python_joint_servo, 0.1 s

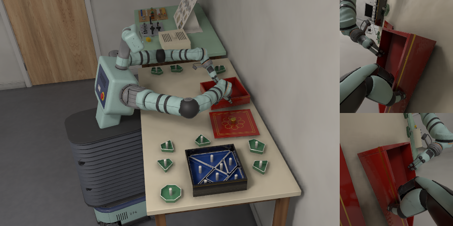R joints 92 85 -74 99 123 -42 -54, 641 -267 843, 50 -7 -86, 16 99 1, 2, tips 13 32 104, 19 46 106, 4 47 105. L joints 93 31 -51 72 99 -68 -37, 677 -53 842, 49 -8 -87, 16 99 0, 2, tips 13 -31 104, 17 -45 105, 3 -45 106. Torso joints 100. Base. Camera -193 -1687 1924, 26 78 -57, 93 -37 -7
right.servo_j([1.602, 1.489, -1.297, 1.727, 2.151, -0.736, -0.940])
right.gripper.move(0.002)
right.move_thumb(0.013, 0.032, 0.104)
right.move_index(0.019, 0.046, 0.106)
right.move_middle(0.004, 0.047, 0.105)
left.servo_j([1.617, 0.533, -0.882, 1.252, 1.731, -1.189, -0.653])
left.gripper.move(0.002)
left.move_thumb(0.013, -0.031, 0.104)
left.move_index(0.017, -0.045, 0.105)
left.move_middle(0.003, -0.045, 0.106)
torso.move(0.100)
base.move(0.000, 0.000, 0.000)

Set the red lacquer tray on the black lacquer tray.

right.servo_j([1.611, 1.490, -1.296, 1.725, 2.156, -0.752, -0.931])
right.gripper.move(0.000)
right.move_thumb(0.015, 0.050, 0.096)
right.move_index(0.017, 0.034, 0.100)
right.move_middle(0.004, 0.041, 0.102)
left.servo_j([1.623, 0.535, -0.881, 1.254, 1.736, -1.195, -0.646])
left.gripper.move(0.000)
left.move_thumb(0.015, -0.049, 0.097)
left.move_index(0.017, -0.033, 0.100)
left.move_middle(0.004, -0.038, 0.102)
